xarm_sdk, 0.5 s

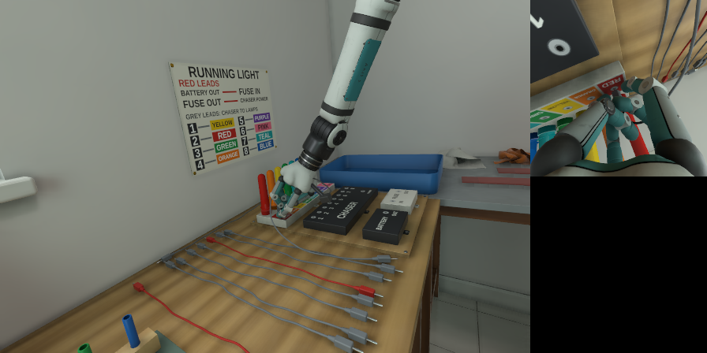R 690 -53 54, 55 20 -81, 77 26 59, 18, tips 0 29 99, 19 -6 147, 6 -9 116, -5 -10 116, -20 -6 147. Base. Camera 308 489 319, 59 -77 -24, -80 -58 -13
arm.set_servo_cartesian([689.7, -53.5, 53.6, 144.1, -0.5, 109.1])
arm.set_gripper_position(95)
arm.move_thumb(0.0, 28.5, 99.0)
arm.move_index(19.2, -6.4, 146.5)
arm.move_middle(5.9, -9.2, 116.3)
arm.move_ring(-5.5, -9.8, 115.6)
arm.move_little(-19.9, -6.4, 147.2)
base.move(0.0, 0.0, 0.0)

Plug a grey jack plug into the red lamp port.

arm.set_servo_cartesian([694.6, -53.0, 70.4, 152.7, -0.1, 106.0])
arm.set_gripper_position(102)
arm.move_thumb(0.0, 27.6, 100.0)
arm.move_index(19.0, -6.5, 146.3)
arm.move_middle(-5.2, -11.0, 106.3)
arm.move_ring(5.6, -10.6, 105.4)
arm.move_little(-19.1, -6.6, 146.5)
